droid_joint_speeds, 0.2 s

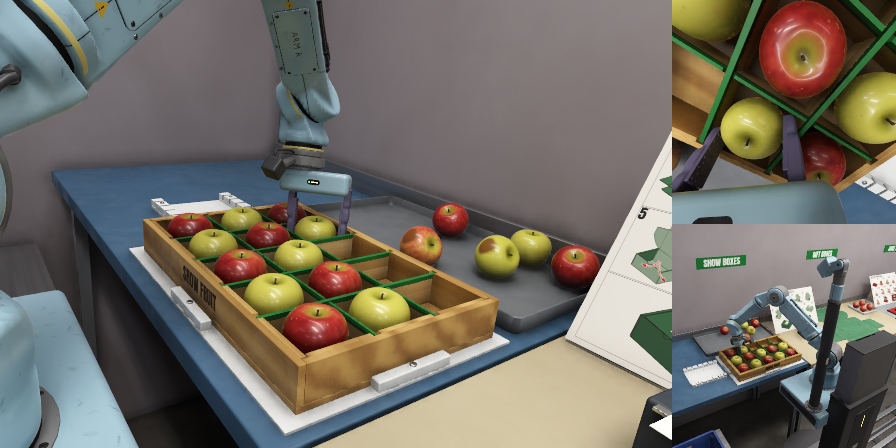R joints -25 49 10 91 -30 63 -21, 515 272 53, -15 -15 -98, -70 71 0, 67. Torso joints 486. Base. Camera 106 -357 299, 58 75 -30, 80 -59 8

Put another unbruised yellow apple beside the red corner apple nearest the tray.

[0.00, -0.01, 0.00, 0.00, 0.00, 0.01, 0.00, 0.06, 0.000, 0.000, 0.000, 0.00]
